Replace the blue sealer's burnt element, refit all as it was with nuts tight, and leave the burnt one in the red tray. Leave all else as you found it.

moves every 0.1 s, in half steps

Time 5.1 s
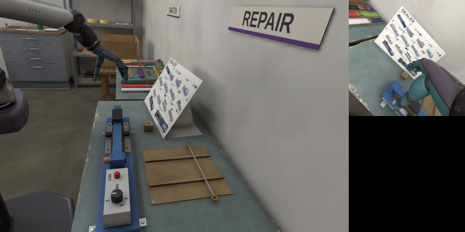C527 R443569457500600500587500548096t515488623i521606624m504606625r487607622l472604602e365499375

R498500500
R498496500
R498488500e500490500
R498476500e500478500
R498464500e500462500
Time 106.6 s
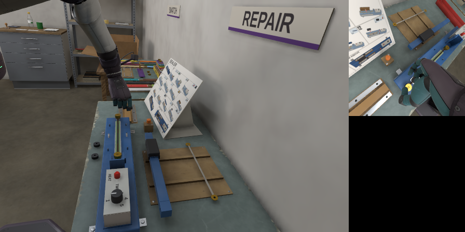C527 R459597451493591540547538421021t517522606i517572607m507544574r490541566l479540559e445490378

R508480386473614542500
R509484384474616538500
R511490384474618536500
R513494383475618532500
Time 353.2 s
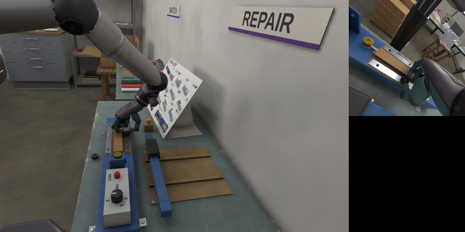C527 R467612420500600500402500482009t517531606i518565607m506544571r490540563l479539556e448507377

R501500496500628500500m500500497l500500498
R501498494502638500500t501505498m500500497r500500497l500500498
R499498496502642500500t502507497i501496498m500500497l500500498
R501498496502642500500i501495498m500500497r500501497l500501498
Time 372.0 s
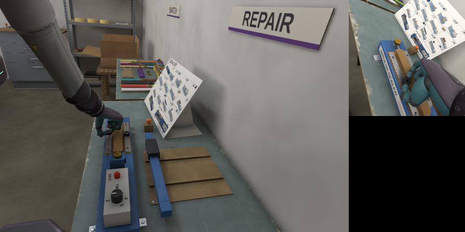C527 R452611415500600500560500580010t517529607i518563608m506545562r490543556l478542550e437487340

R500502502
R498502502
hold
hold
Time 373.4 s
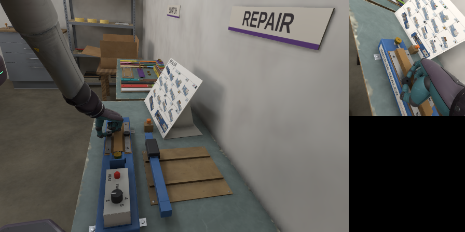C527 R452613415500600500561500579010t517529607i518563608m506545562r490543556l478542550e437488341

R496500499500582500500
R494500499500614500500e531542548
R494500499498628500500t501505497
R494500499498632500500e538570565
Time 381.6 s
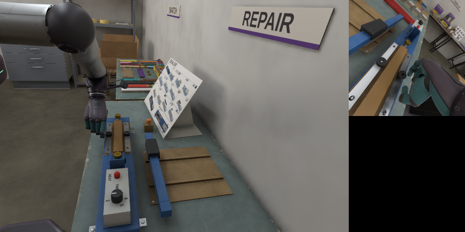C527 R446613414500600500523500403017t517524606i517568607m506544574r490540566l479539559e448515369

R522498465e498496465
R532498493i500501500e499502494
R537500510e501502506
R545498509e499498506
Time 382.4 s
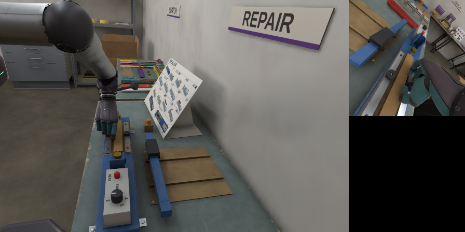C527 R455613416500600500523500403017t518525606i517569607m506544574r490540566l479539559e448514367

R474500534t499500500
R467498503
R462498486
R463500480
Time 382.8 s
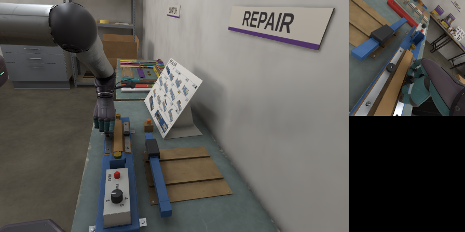C527 R451612418500600500523499403018t517525606i518572608m506544574r490540566l479539559e448515371

R477500480
R499500482i499496499
R508500487i500496500
hold
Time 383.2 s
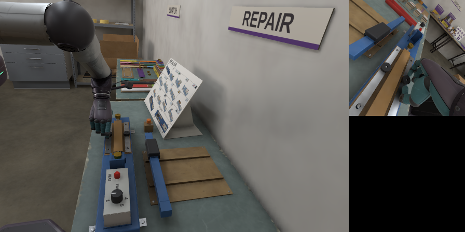C527 R450613415500600500523500403016t517525606i517568608m506544574r490540566l479539559e448514369

Ri499500500
Ri500501500
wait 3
R505498509e504508503
R509498518
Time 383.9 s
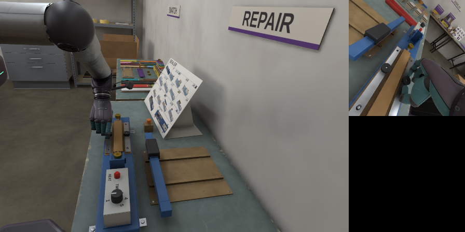C527 R450613416500600500523500403017t517525606i517569608m506544574r490540566l479539559e448514368

R495498515
R477500506
R461500502
R458500499i500497499
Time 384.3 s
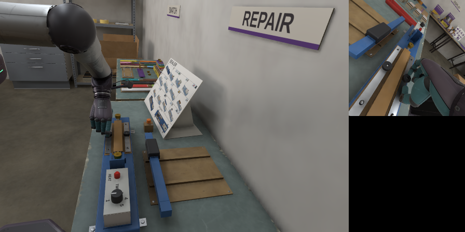C527 R449612417500600500523500403018t517525606i517572608m506544574r490540566l479539559e448515370

R476500474i500496499
R496500449
R518498452i500499500
R526498478i500501500
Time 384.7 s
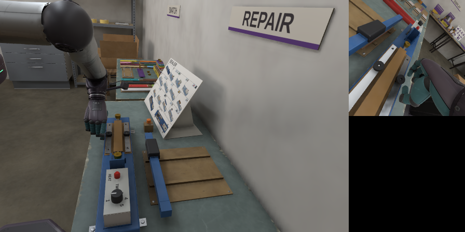C527 R447613412500600500523500403016t517525606i517568607m506544574r490540566l479539559e448514365

R534498503e500502502
R541500511500500500500e504506503
R548500506t505500500
R547500499t507501499
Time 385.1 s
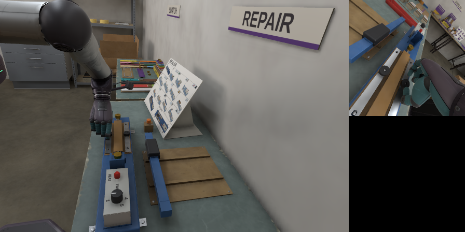C527 R452612414500600500524500403019t513523607i517569607m506544574r490540566l479539559e448514366

R527500521t506502499
R501500547t503503498
R478498547t500501500
R469498519t498500500
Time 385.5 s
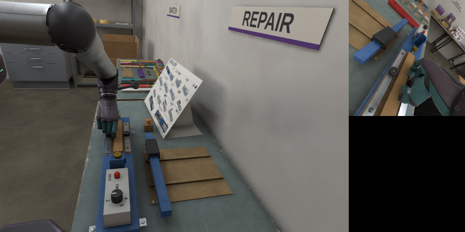C527 R455613419500600500523500403016t519525606i517569607m506544574r490540566l479539559e448515371

R463498492
R458498483
R449500492
R454500497i500496499e498510498
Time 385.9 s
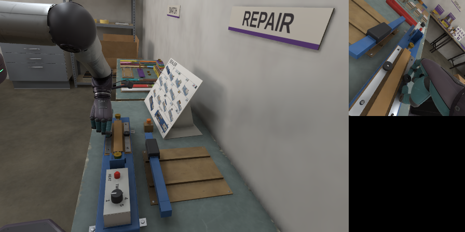C527 R449612417500600500523500403018t517525606i517572608m506544574r490540566l479539559e448515370

R476500474
R498500447i500496500
R518496452i500499500
R526498478i500501500
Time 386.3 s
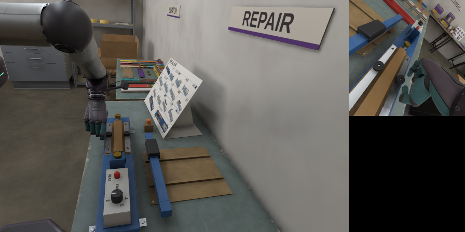C527 R447612412500600500523500403016t517525606i517568608m506544574r490540566l479539559e448514365

R534500505i500501500
R543500511
R548500506
R547500499t508501500
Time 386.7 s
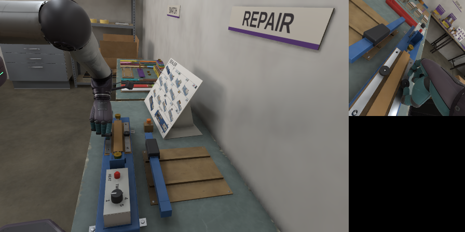C527 R452612414500600500524500403018t513523607i517569607m506544574r490540566l479539559e448513366

R525502518e503512519
R501500545e501518541
R479500545t499501500
R471500520t498500500
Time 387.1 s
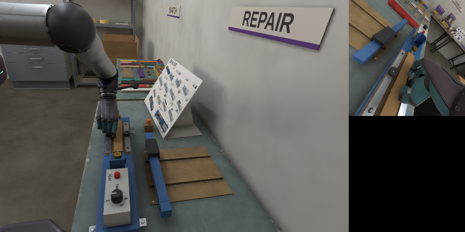C527 R455613417500600500523500403016t519525606i517569608m506544574r490540566l479539559e448515370

R464496494
R458498485
R449500492
R452500496
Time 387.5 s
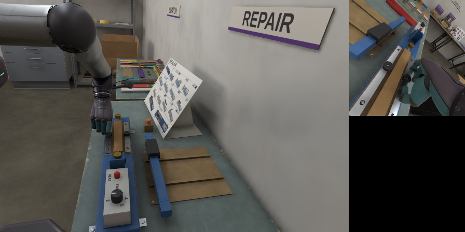C527 R449612417500600500523500403018t517525607i517572608m506544574r490540566l479539559e448515370

R476500474i500496499
R498500447e497492455
R518498452i500499500e497490453
R526498478i500501500
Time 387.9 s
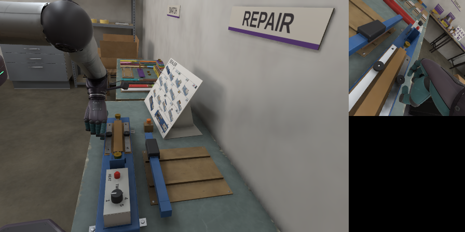C527 R447612412500600500523500403016t517525607i517568607m506544574r490540566l479539559e448514365

R534500505
R541500513
R548500506t505500500
R547500499t507501499
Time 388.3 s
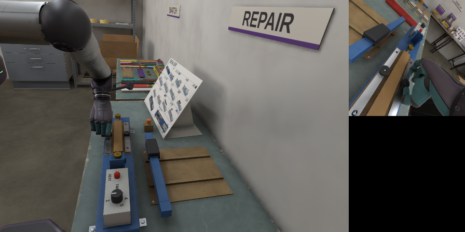C527 R452612414500600500524500403018t514523607i517569607m506544574r490540566l479539559e448514366

R525500518t506502499
R501498545
R479498545t500501500
R471498520t498500500e504510515
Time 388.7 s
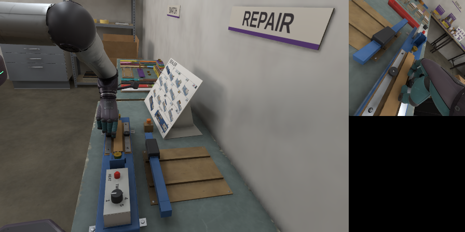C527 R455613417500600500523500403016t519525606i517569607m506544574r490540566l479539559e448515371

R465498492
R462498484
R471500481i499499500
R493500481500494500500i499497500
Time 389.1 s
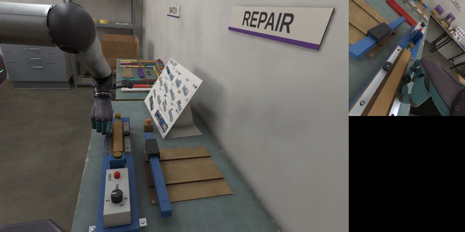C527 R449612417500600500523500403018t517525606i517571608m506544574r490540566l479539559e448515369

R509498483500458500500i500496500
R510496487500416500500e497456483
R503492492500384500500i500499500e494442477
R501490496500372500500i500501500e489436468
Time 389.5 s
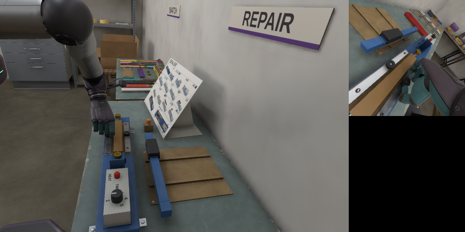C527 R451612415500600500557500418016t517525606i517568608m506544574r490540566l479539559e448509367

R500492498500370500500e486430459
R500494498500370500500e482428450
R498496498500368500500
R498498498500368500500e471436430
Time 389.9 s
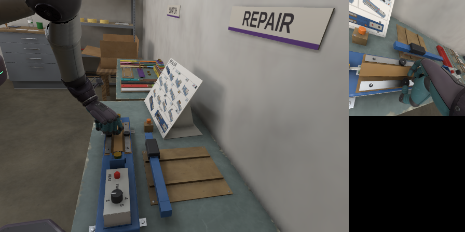C527 R451611415500600500595500470016t517525606i517569608m506544574r490540566l479539559e445497359

R498498498500368500500
R500500500502370500500
R500498500502368500500
R500500500502368500500e466478422
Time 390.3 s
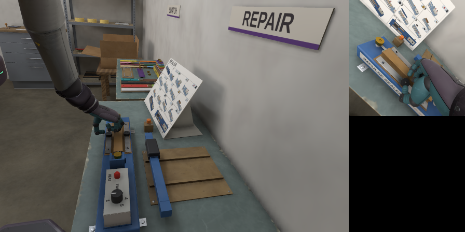C527 R452611415500600500585500553016t517525606i517569608m506544574r490540566l479539559e440488348

R500502498502368500500
R501504496500370500500
R501506496500370500500
R502506498500376500500e498564451
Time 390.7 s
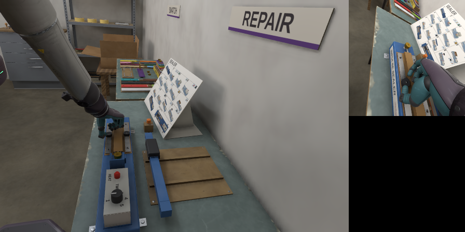C527 R451612416500600500534500594016t517525606i517569608m506544574r490540566l479539559e436489337

R502504498502412502500
R504500499502452502500
hold
R500498500
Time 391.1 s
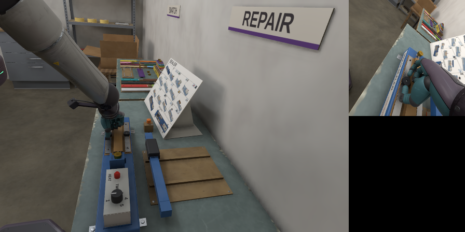C527 R452612415500600500485500599016t517525606i517569608m506544574r490540566l479539559e436496333

hold
hold
hold
Rt500505500i500495500
hold
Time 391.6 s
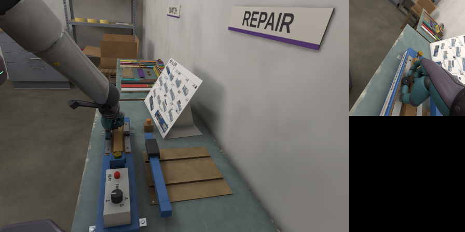C527 R452612415500600500485500599013t517527606i517567608m506544574r490540566l479539559e436496333

Ri500495500
Ri501495500
Rt500501500i500500499
Rt500499499i500497498
Rt500502498i501495497m500500497r500501498l500500498
Rt500501499i501496499r500500497
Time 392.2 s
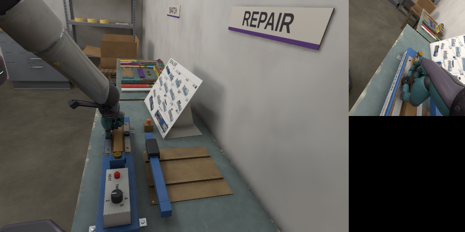C527 R452612415500600500486500599010t517529606i518564607m507544574r490540565l479539559e436496333

R498500500500508500500t501503499i501494498m500500497l500500497
R498500502500544500500t501504499m500500497r500500497
R497500504500586500500t500505498i501492497m500500497r500500497l501501498
R498500502500620500500m500500497l501501498
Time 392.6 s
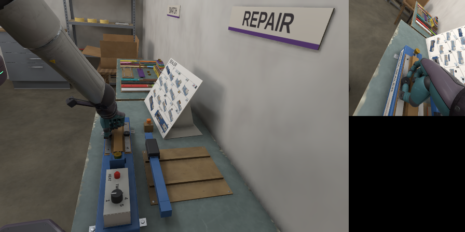C527 R452612415500600500505500600010t518529606i518563608m507544569r490540561l479540556e436493334

R498500502500634500500t500506497m500500497r500501497l500501498e515454569
R498500502500638498500t500507497i501492497m500500497l500500498
R498500500498638498500t500508496i501492496m500500497r500501498l500500498e531502582
R496502499496638497500
